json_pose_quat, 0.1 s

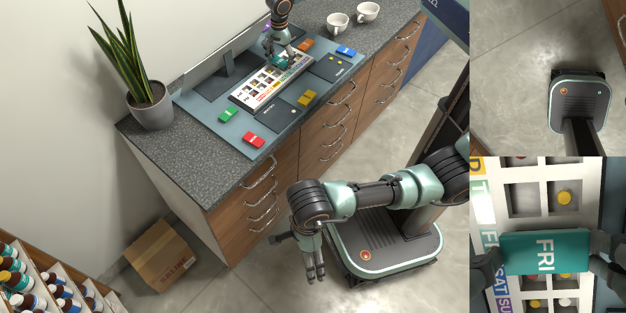R 337 -480 66, 0 1 -100, 50 -87 0, 67, tips 0 -44 146, 12 40 147, -12 40 146. L 522 241 124, 0 0 -100, 0 -100 0, 126, tips 0 75 145, 12 -74 147, -12 -74 147. Base. Camera 651 485 918, -4 -57 -82, -96 25 -13
{"right": {"position": [0.337, -0.480, 0.066], "rotation": [0.002, -0.966, -0.259, -0.003], "gripper": 0.067, "thumb": [0.000, -0.044, 0.146], "index": [0.012, 0.040, 0.147], "middle": [-0.012, 0.040, 0.146]}, "left": {"position": [0.522, 0.241, 0.124], "rotation": [0.001, -1.000, 0.000, 0.001], "gripper": 0.126, "thumb": [0.000, 0.075, 0.145], "index": [0.012, -0.074, 0.147], "middle": [-0.012, -0.074, 0.147]}, "base": [0.000, 0.000, 0.000]}

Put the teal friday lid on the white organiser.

{"right": {"position": [0.337, -0.481, 0.061], "gripper": 0.052, "thumb": [0.000, -0.029, 0.144], "index": [0.012, 0.028, 0.146], "middle": [-0.012, 0.028, 0.145]}}
